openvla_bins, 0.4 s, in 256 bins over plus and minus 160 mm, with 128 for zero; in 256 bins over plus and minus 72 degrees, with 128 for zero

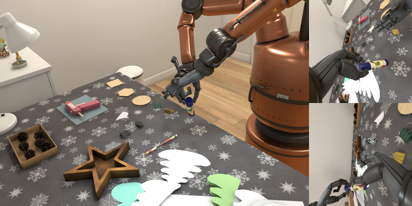R 65 -60 1072, -7 8 -99, -65 75 11, 40, tips 12 13 105, 20 66 105, 6 65 106, -8 34 56. L 117 -9 929, 12 89 43, 98 -4 -20, 18, tips 12 -25 104, 20 -56 105, 6 -56 105, -9 -36 47. Camera 642, -10 -85 -51

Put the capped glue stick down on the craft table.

128 128 128 128 128 128 128 128 128 128 128 128 128 128 128 128 128 128 128 148 146 125 107 138 145 10 128 128 128 128 128 128 128 128 128 128 128 128
